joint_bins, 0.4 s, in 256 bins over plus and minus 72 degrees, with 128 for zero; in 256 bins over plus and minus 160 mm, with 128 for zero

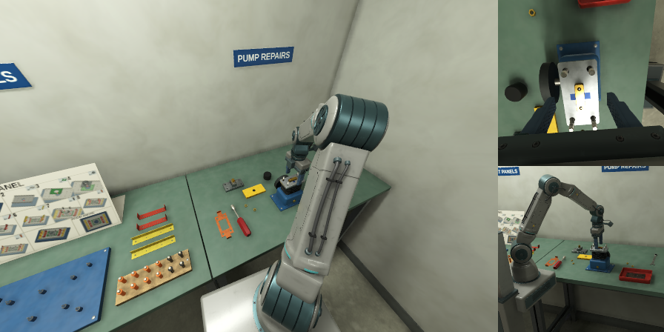R joints 49 26 18 105 -11 51 -121, 462 -276 166, 0 0 -100, -100 -9 0, 76. Torso joints 557. Base. Head -20 41. Camera 3 120 727, 71 -26 -66, -35 -94 0

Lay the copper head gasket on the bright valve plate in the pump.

123 110 133 144 134 129 136 82 128 128 128 128 128 128
